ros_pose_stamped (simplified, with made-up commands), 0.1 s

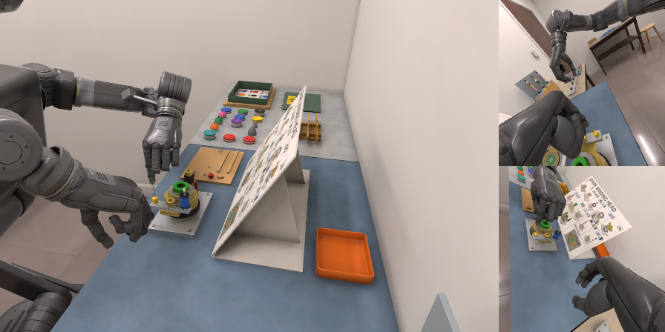R 431 -289 163, 0 1 -100, 83 56 0, 22, tips 15 28 125, 24 65 125, 6 65 126, -10 40 66, -21 39 59. L 428 -64 128, -7 -30 -95, -1 95 -30, 0, tips 21 -44 80, 18 -47 124, 6 -44 74, -10 -40 66, -22 -39 60. Base. Camera 619 -703 533, 2 87 -50, 100 -1 3
right_pose: {position: {x: 0.4308, y: -0.2886, z: 0.1627}, orientation: {x: -0.468, y: -0.884, z: -0.002, w: 0.003}}
right_gripper: {position: 0.0219}
right_thumb: {thumb_x: 0.0147, thumb_y: 0.0283, thumb_z: 0.1245}
right_index: {index_x: 0.0235, index_y: 0.0650, index_z: 0.1253}
right_middle: {middle_x: 0.0064, middle_y: 0.0653, middle_z: 0.1256}
right_ring: {ring_x: -0.0099, ring_y: 0.0404, ring_z: 0.0661}
right_little: {little_x: -0.0210, little_y: 0.0394, little_z: 0.0594}
left_pose: {position: {x: 0.4275, y: -0.0638, z: 0.1282}, orientation: {x: 0.000, y: -0.988, z: 0.152, w: 0.036}}
left_gripper: {position: 0.0000}
left_thumb: {thumb_x: 0.0211, thumb_y: -0.0439, thumb_z: 0.0804}
left_index: {index_x: 0.0178, index_y: -0.0469, index_z: 0.1243}
left_middle: {middle_x: 0.0061, middle_y: -0.0439, middle_z: 0.0744}
left_ring: {ring_x: -0.0098, ring_y: -0.0400, ring_z: 0.0663}
left_little: {little_x: -0.0219, little_y: -0.0387, little_z: 0.0602}
base: {forward: 0.0000, left: 0.0000, turn_left: 0.000}

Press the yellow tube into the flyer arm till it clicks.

right_pose: {position: {x: 0.4308, y: -0.2886, z: 0.1626}, orientation: {x: -0.468, y: -0.884, z: -0.001, w: 0.003}}
right_gripper: {position: 0.0218}
right_thumb: {thumb_x: 0.0148, thumb_y: 0.0284, thumb_z: 0.1245}
right_index: {index_x: 0.0234, index_y: 0.0647, index_z: 0.1256}
right_ring: {ring_x: -0.0099, ring_y: 0.0405, ring_z: 0.0652}
right_little: {little_x: -0.0209, little_y: 0.0393, little_z: 0.0591}
left_pose: {position: {x: 0.4276, y: -0.0641, z: 0.1249}, orientation: {x: 0.001, y: -0.988, z: 0.152, w: 0.036}}
left_thumb: {thumb_x: 0.0217, thumb_y: -0.0444, thumb_z: 0.0804}
left_index: {index_x: 0.0168, index_y: -0.0476, index_z: 0.1242}
left_middle: {middle_x: 0.0061, middle_y: -0.0442, middle_z: 0.0745}
left_ring: {ring_x: -0.0098, ring_y: -0.0400, ring_z: 0.0662}
left_little: {little_x: -0.0221, little_y: -0.0389, little_z: 0.0603}
